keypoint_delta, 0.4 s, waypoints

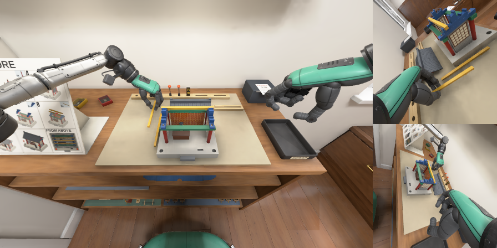R 236 204 222, -1 100 0, -77 -1 64, 17, tips 17 25 107, 17 70 108, 6 44 74, -10 40 66, -21 39 59. L -143 346 431, 0 100 1, -100 0 0, 4, tips 15 -36 124, 24 -55 125, 7 -55 125, -9 -41 57, -22 -41 52. Base. Head 0 33. Camera 391, 0 73 68, 100 0 0

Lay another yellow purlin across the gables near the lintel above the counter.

R500500500504500497497500502t500500500i500500500m500500500r500500500l500500500 L519413473505501500496500499t501490497i499504499m500504498r499499499l500499499 B500500500 E500500
